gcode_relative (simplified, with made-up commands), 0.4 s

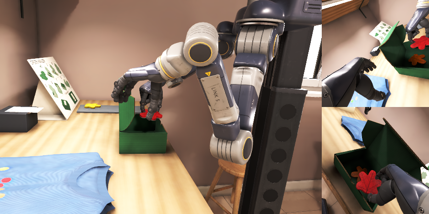R 391 38 108, -1 -1 -100, 82 58 -1, 30, tips 15 16 124, 15 75 125, 6 45 62, -10 43 56, -22 42 51. L 407 334 192, 26 -17 -95, -80 51 -31, 78, tips 15 0 125, 21 -93 126, 4 -93 126, -12 -94 121, -27 -93 108. Base. Camera 331 908 331, 2 -97 -23, -100 -4 7

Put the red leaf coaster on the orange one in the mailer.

T1 G91 G1 X28.3 Y41.5 Z-54.9 A-0.1 B0.1 C2.1 S14.3
T2 G91 G1 X-0.1 Y0.3 Z-0.1 A0.0 B0.0 C0.0 S77.4
